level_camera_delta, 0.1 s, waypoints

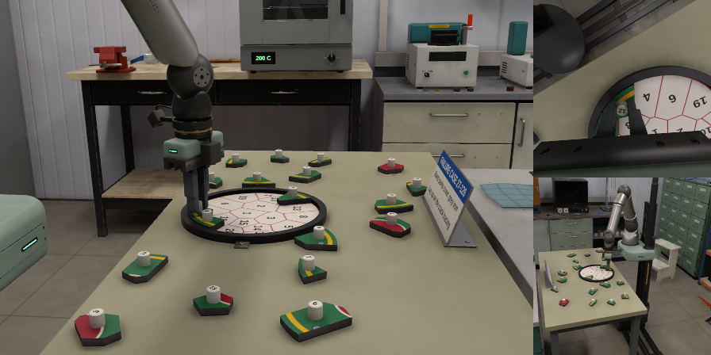R -127 322 950, 0 100 0, 50 0 86, 16. Base. Camera 354, -1 28 96, 100 2 0

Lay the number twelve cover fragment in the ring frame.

R500501500500499500510
